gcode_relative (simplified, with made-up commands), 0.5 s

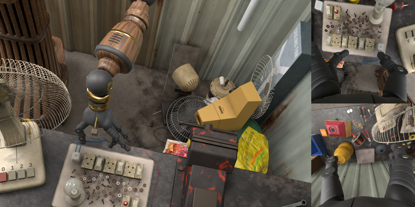R 666 13 1402, 0 0 -100, 0 100 0, 126, tips 0 -75 145, 23 74 147, 0 74 147, -23 74 147. L 513 536 996, 42 7 -91, 5 -100 -5, 72, tips 0 46 145, 23 -103 129, 0 -44 147, -23 -103 129. Camera 948 655 2109, -49 4 -87, -16 98 13

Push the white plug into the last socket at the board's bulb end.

T2 G91 G1 X9.3 Y-41.6 Z-42.6 A-1.5 B-10.8 C0.3 S72.5
